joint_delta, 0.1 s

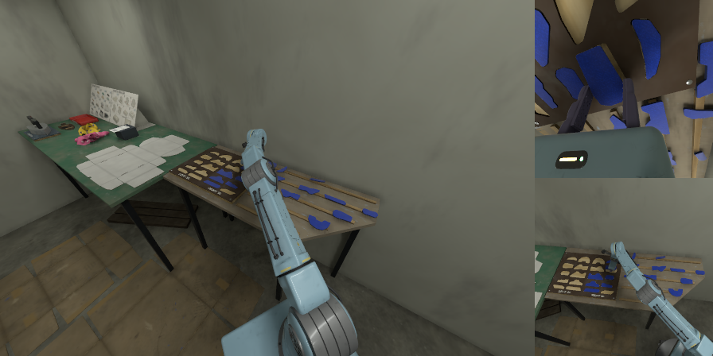R joints 2 68 -41 38 24 86 102, 794 -139 57, 23 9 -97, 41 -91 2, 45. Torso joints 419. Head -26 38. Camera 18 147 619, 71 -35 -62, -44 -90 0

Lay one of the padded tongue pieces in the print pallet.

R499502502508505489499497
